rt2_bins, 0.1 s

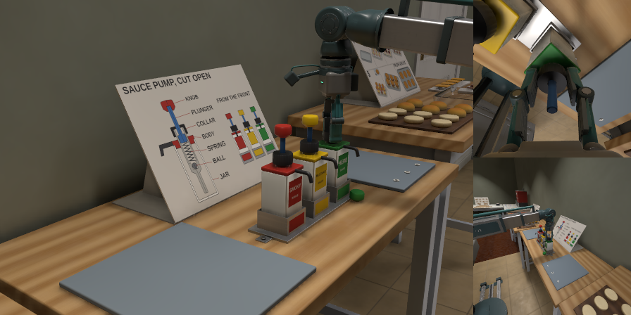R 696 13 151, -1 0 -100, 68 -73 -1, 37. Base. Camera 225 993 425, 57 -77 -29, -80 -59 -1

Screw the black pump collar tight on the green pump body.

0 128 128 128 128 128 128 183 128 128 128
